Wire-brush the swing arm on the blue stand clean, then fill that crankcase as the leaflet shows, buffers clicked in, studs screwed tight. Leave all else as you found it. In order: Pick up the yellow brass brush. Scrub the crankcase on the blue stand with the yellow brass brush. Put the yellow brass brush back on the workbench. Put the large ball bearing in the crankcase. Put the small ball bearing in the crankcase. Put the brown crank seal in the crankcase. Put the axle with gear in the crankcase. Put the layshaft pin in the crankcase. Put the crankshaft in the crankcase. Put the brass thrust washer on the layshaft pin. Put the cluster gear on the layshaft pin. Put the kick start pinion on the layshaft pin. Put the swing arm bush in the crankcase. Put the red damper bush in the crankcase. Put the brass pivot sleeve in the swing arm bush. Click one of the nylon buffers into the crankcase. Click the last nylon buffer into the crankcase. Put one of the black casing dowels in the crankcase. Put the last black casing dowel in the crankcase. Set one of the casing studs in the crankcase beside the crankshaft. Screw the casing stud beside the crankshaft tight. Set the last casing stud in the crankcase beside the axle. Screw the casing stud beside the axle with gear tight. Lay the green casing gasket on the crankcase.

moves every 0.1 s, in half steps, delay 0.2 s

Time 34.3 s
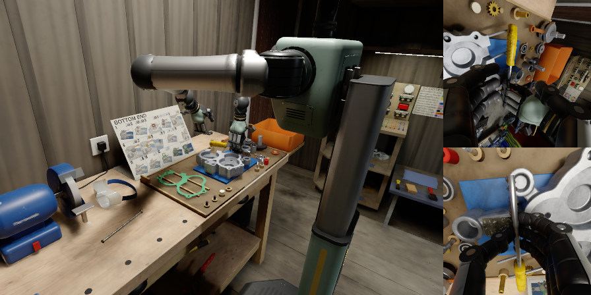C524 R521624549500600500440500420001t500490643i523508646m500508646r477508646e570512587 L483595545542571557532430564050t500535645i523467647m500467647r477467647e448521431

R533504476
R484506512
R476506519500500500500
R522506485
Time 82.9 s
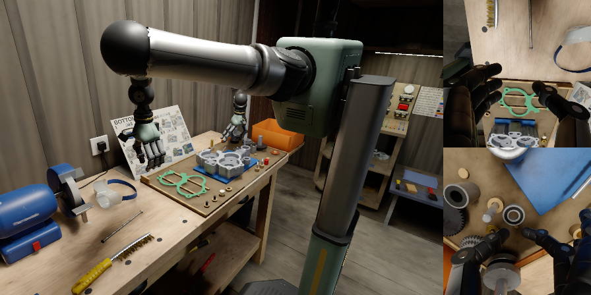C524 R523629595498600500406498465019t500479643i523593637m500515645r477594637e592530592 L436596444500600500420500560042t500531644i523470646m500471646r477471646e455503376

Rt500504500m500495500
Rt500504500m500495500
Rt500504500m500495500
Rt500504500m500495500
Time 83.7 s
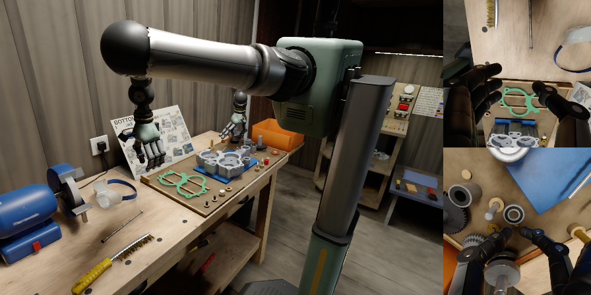C524 R523628595499600499406499465010t500484645i523603629m500512647r477600631e592529593 L436596444500600500420500560042t500531644i523470646m500471646r477471646e455503376

Rt500488500m500513500r500504497
Rt500488500m500512500
Rm500508500r500502498
Rt500495500
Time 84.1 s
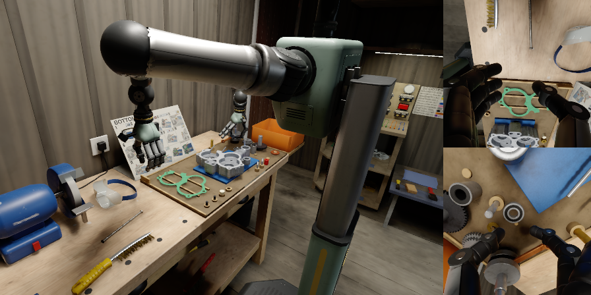C524 R522627595499600499406499465037t500472645i523603629m500527647r477601630e592529593 L436596444500600500420500560042t500531644i523470646m500471646r477471646e455503376

hold
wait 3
R504516498
R506536499
R508552499
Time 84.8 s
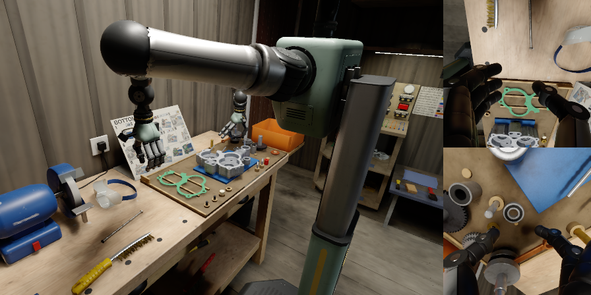C524 R522628595499600499406499465049t500466645i523603629m500533647r477603629e592530593 L436596444500600500420500560042t500531644i523470646m500471646r477471646e455503376

R506556501
R506548501
R504540498
R502534498
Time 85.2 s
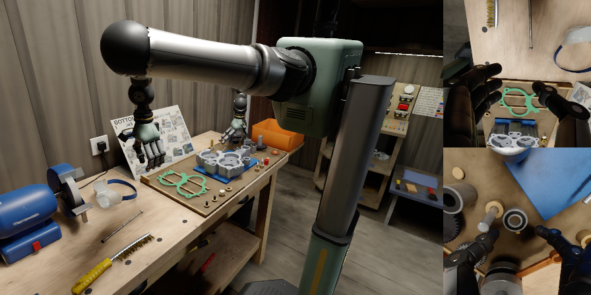C524 R523638595499600499406499465050t500466645i523603629m500533647r477603629e591534592 L436596444500600500420500560042t500531644i523470646m500471646r477471646e455503376

R502526500
R502516498
hold
hold
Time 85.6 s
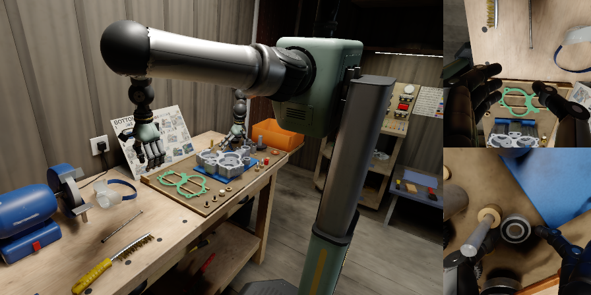C524 R524646595499600499406499465050t500466645i523603629m500533647r477603629e589538590 L436596444500600500420500560042t500531644i523470646m500471646r477471646e455503376

hold
Rm500496500
Rm500495500
Rm500495500
Rm500495500
Rm500495500
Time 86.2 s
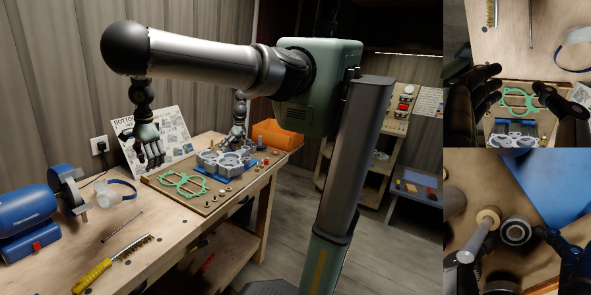C524 R523646595499600499406499465048t500465645i523603629m500531647r477603629e589538590 L436596444500600500420500560042t500531644i523470646m500471646r477471646e455503376

Rm500495500
Rt500503500i500499501m500496499r500499501
Rt500507499i500495504m500492497r500495504
Rt500510498i500494505m500488496r500494505
Ri500494505r500494505
Rt500510498i500494505m500487497r500494505
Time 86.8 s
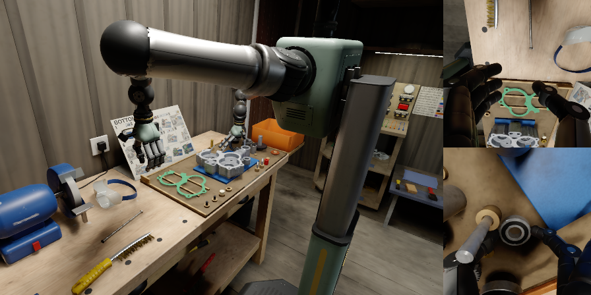C524 R523646595499600499406499465042t500466645i523600631m500526646r477600631e589538590 L436596444500600500420500560042t500531644i523470646m500471646r477471646e455503376

Ri500494505r500494505
Ri500493505r500493505
Ri500493504r500493504
Ri500494504r500496503
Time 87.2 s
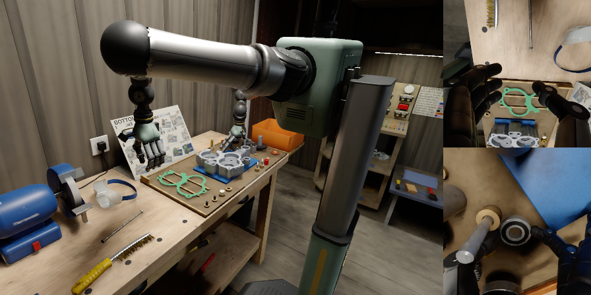C524 R523646595499600499406499465042t500467645i523594636m500526646r477594636e589538590 L436596444500600500420500560042t500531644i523470646m500471646r477471646e455503376

R502492500i500494504r500495503
R502482500i500493504r500494503
R502470498i500496502r500498501
R502462498r500498501
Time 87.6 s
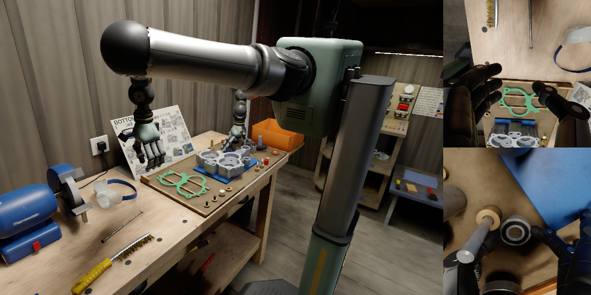C524 R523646596499600499406499465042t500467645i523586641m500526647r477587641e589538591 L436596444500600500420500560042t500531644i523470646m500471646r477471646e455503376

R502452498i500498501r500497502
R504440498e509470507
R502432498e509466507
R500430496r500500499e503466506
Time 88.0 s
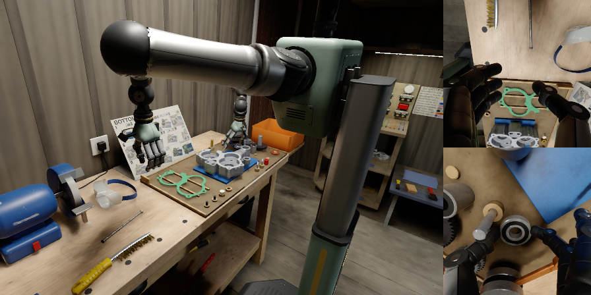C524 R524638595499600499406499465042t500467645i523583643m500526647r477584643e591535592 L436596444500600500420500560042t500531644i523470646m500471646r477471646e455503376

R499442488500492500500
R498462480500478500500i500499500r500500499
R497482471500458500500r500497501e486478500
R494492465500440500500e480478500
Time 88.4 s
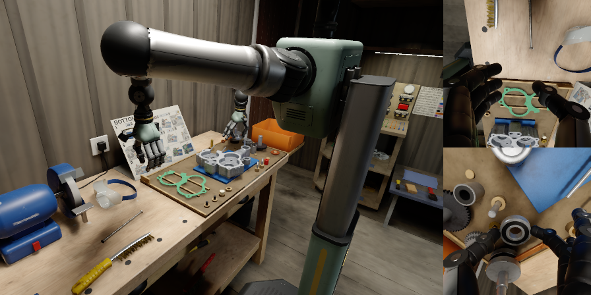C524 R523624594498600500407498463042t500467645i523581644m500526647r477581644e594528593 L436596444500600500420500560042t500531644i523470646m500471646r477471646e455504376

R493496461500428500500i500498501e476482499
R493500455498424500500
R494498453500426500500
R494498453500424500500
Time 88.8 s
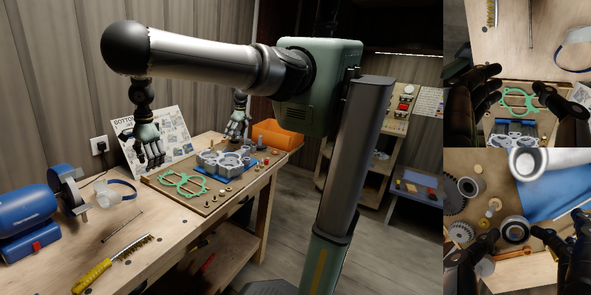C524 R522622587499600499430498428042t500467645i523580644m500526647r477579644e591523593 L436596444500600500420500560042t500531644i523470646m500471646r477471646e455504376

R494498453500424500500
R492498451500424500500
R492498453500424500500
R494498453500424500500e467492492
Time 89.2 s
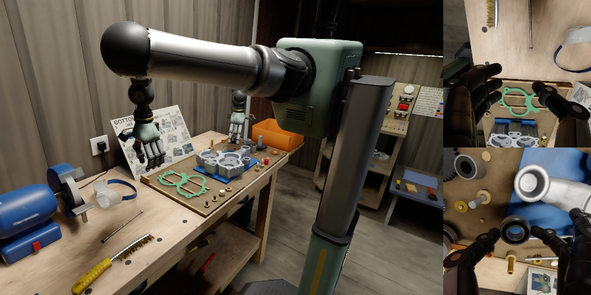C524 R520622577499600499480499402042t500467645i523578645m500526647r477578645e587522593 L436596444500600500420500560042t500531644i523470646m500471646r477471646e455504376

R494498453500424500500e467490492
R494500453500426502500e469492492
R494500453500424502500e471492492
R493496455500426500500
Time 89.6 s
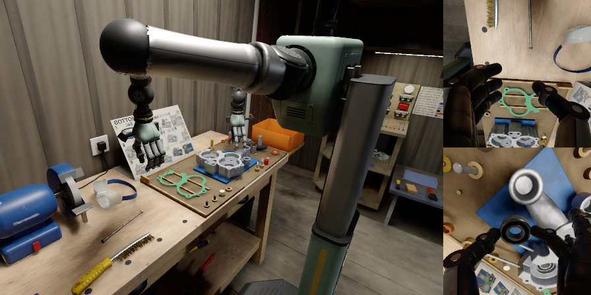C524 R518622567500600499536499407041t500467645i523578645m500526647r477578645e581521591 L436596444500600500420500560042t500531644i523470646m500471646r477471646e455503376

R494498451500424500500
R492496453500424500500
R493498455500426500500
R493498455500426500500
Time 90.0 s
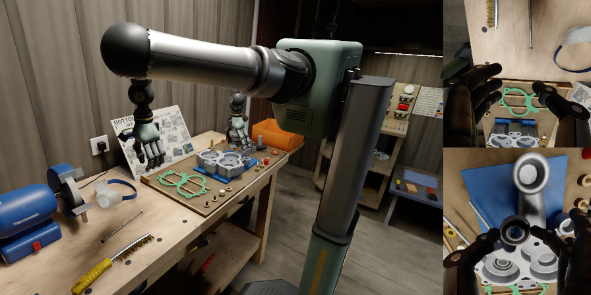C524 R515622555500600499585500448041t500467645i523578645m500526647r477578645e572519589 L436596444500600500420500560042t500531644i523470646m500471646r477471646e455504376

R494498453500424500500e458488481
R494498453500424500500e460484479
R493498455500424502500
R496500453498424500500
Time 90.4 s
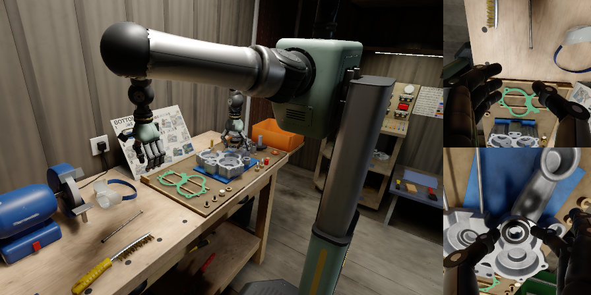C524 R514622546501600500600499496041t500467645i523578645m500526647r477578645e566518586 L436596443500600500420500560042t500531644i523470646m500471646r477471646e455503376

R494498453500424500500
R494498453500424500500e464504478 Le497500506
R493498455500426500500e464504478
R495498455500426500500e464494478
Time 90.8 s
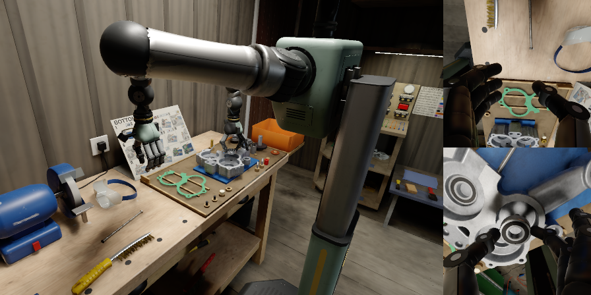C524 R511623535500600501582499558041t500467645i523578645m500526647r477578645e556516580 L436596443500600500420500560042t500531644i523470646m500471646r477471646e455503376

R496498463500430502500e470490478
R499498478498438502500
R500504484498454500500
R499512478500470500500
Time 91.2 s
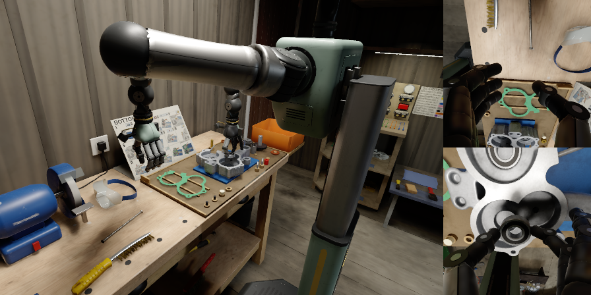C524 R510623526499600501541499591041t500467645i523578645m500526647r477578645e550514576 L436596443500600500420500560042t500531644i523470646m500471646r477471646e455503376

R499522476500482500500
R500526486
R500522496
R502510500
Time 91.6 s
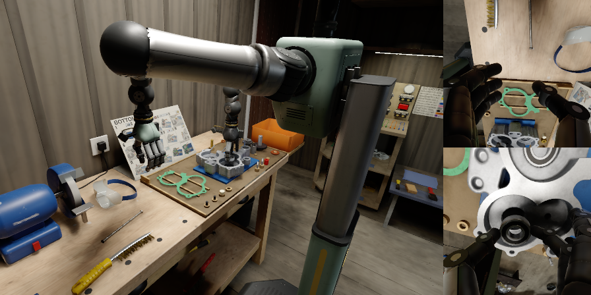C524 R509625522500600500521500598041t500467645i523578645m500526647r477578645e547516573 L436596443500600500420500560042t500531644i523470646m500471646r477471646e455503376

hold
hold
hold
R504500500
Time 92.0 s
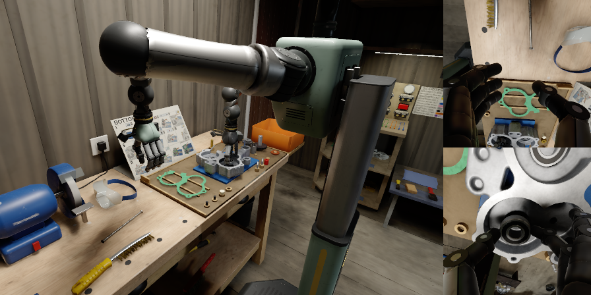C524 R509629521500600500521500598041t500467645i523578645m500526647r477578645e546518573 L436596443500600500420500560042t500531644i523470646m500471646r477471646e455503376

R504504502
R504508502502498500500
R504510500
R504510500500500500500
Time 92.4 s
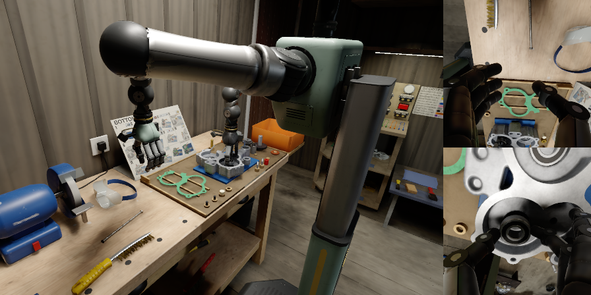C524 R509630522500600501521499598041t500467645i523578645m500526647r477578645e546519572 L436596443500600500420500560042t500531644i523470646m500471646r477471646e455503376

R504498500500500500500
R504496502
hold
hold
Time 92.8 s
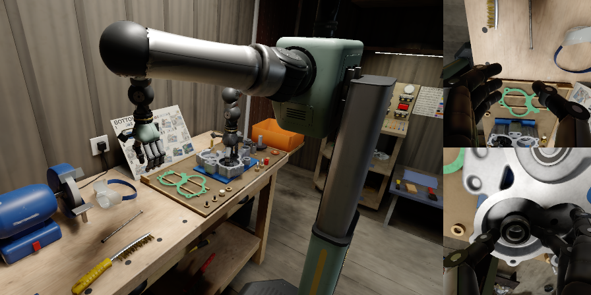C524 R509630521500600502520498598041t500467645i523578645m500526647r477578645e545519572 L436596443500600500420500560042t500531644i523470646m500471646r477471646e455503376

R504498500498500500500
hold
R504498498
R504496498
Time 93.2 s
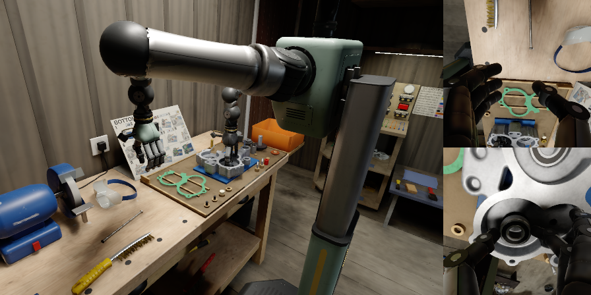C524 R509630522500600501520499598041t500467645i523578645m500526647r477578645e545519572 L436596443500600500420500560042t500531644i523470646m500471646r477471646e455503376

R502494500
R502494500
hold
hold
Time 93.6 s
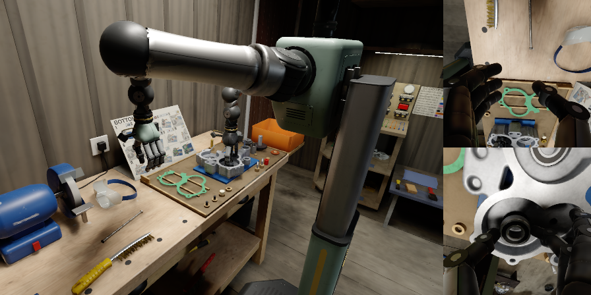C524 R509630522500600501520499598041t500467645i523578645m500526647r477578645e546519572 L436596443500600500420500560042t500531644i523470646m500471646r477471646e455503376

hold
R504500500
R504502500
R506506501498500500500
R504508500
R504498500500500500500
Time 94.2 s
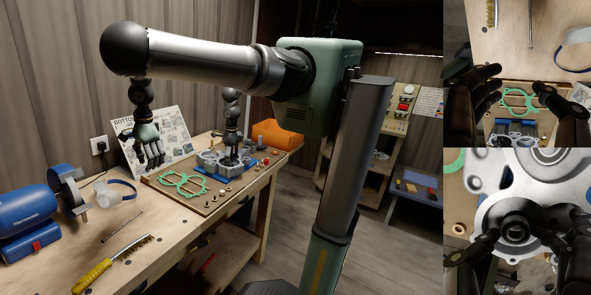C524 R509630522500600501520499598041t500467645i523578645m500526647r477578645e546519572 L436596443500600500420500560042t500531644i523470646m500471646r477471646e455503376

hold
hold
hold
hold
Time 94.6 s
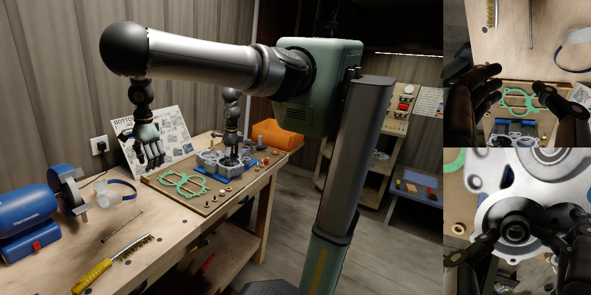C524 R509630522500600501520499598041t500467645i523578645m500526647r477578645e546519572 L436596443500600500420500560042t500531644i523470646m500471646r477471646e455503376

hold
R504494500498500500500
R504492500
hold
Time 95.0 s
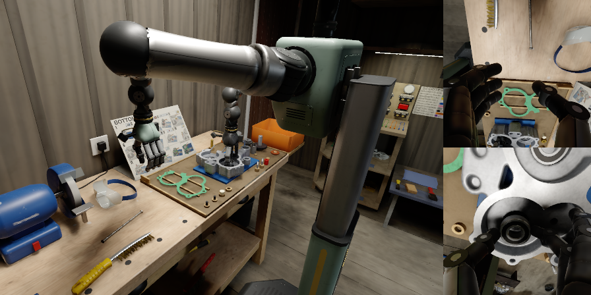C524 R509630522500600501520499598041t500467645i523578645m500526647r477578645e546519573 L436596443500600500420500560042t500531644i523470646m500471646r477471646e455503376

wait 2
R502498500
hold
R502502500
R502506502
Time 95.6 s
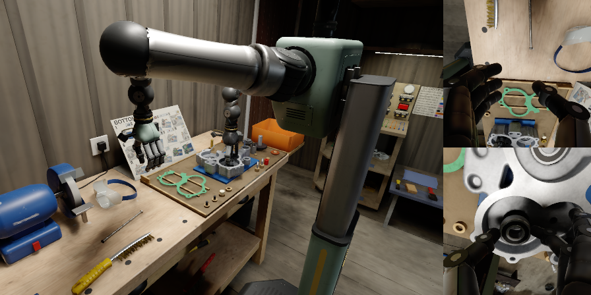C524 R509629522500600500520500598041t500467645i523578645m500526647r477578645e546519573 L436596443500600500420500560042t500531644i523470646m500471646r477471646e455503376

R504508502
R504508500
R502508500
R502508500
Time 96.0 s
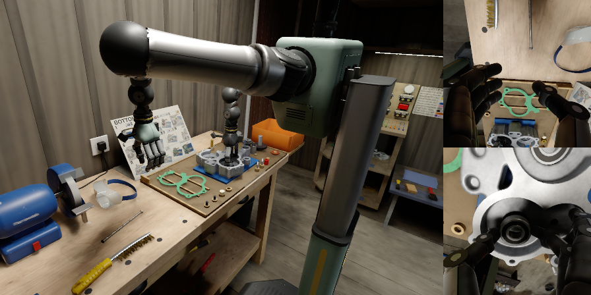C524 R509631522500600500520500598041t500467645i523578646m500526647r477578645e546520573 L436596443500600500420500560042t500531644i523470646m500471646r477471646e455503376

R504506500
R504504500
R502504500
R502504500
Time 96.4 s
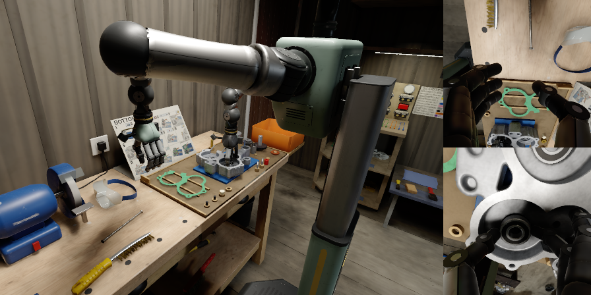C524 R509633522500600500520500598041t500467645i523578646m500526647r477578645e546521573 L436596443500600500420500560042t500531644i523470646m500471646r477471646e455503376

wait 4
R504498500
hold
hold
Rt500507499m500490497
Rt500502500m500496499
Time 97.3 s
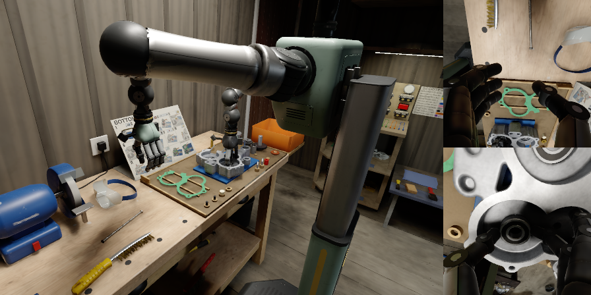C524 R509634522500600500520500598042t500467645i523578646m500526647r477578645e546522572 L436596443500600500420500560042t500531644i523470646m500471646r477471646e455503376

Rt500499500m500501500
hold
Rt500499500m500501500
R504500500t500498500i500502499m500502500r500502499
Rm500502500
